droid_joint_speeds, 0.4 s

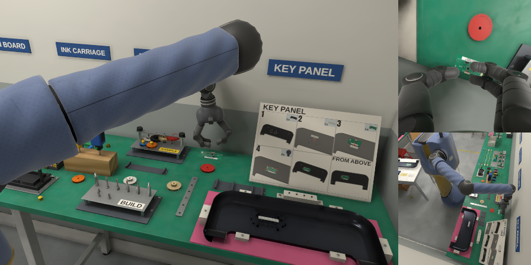R joints 104 34 -120 76 -75 8 23, 924 -381 66, 4 -15 -99, -30 94 -16, 20, tips 0 -22 159, 15 20 160, -15 20 160. Torso joints 647. Base. Camera -142 -681 680, 84 29 -45, 34 -94 2

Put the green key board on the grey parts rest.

[-0.02, -0.01, -0.03, -0.01, 0.05, 0.00, 0.01, 0.87, 0.000, 0.000, 0.000, 0.000, 0.000, 0.000, 0.000, 0.000, 0.000, -0.001, 0.000, 0.000, 0.003]
